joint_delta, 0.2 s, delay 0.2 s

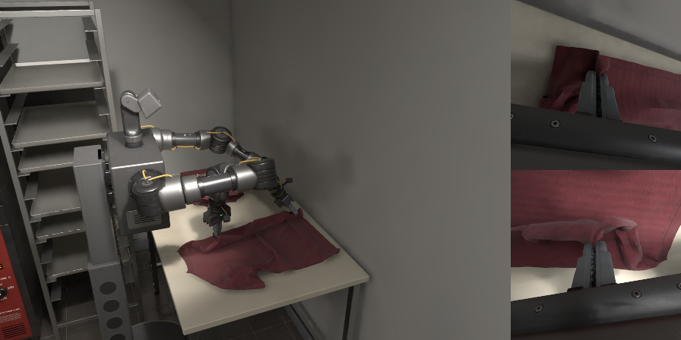R joints 96 6 -109 131 -67 -11 98, 337 -51 97, 0 11 -99, -91 -41 -5, 3. L joints 85 7 -117 60 -34 -15 -30, 752 68 49, 59 -18 -79, 2 -97 24, 3. Torso joints 759. Base. Camera -16 -1478 1079, 31 85 -43, 94 -34 1

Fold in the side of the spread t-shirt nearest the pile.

R540458560498522524599502 L516528504539493493503503 T501 B500500500
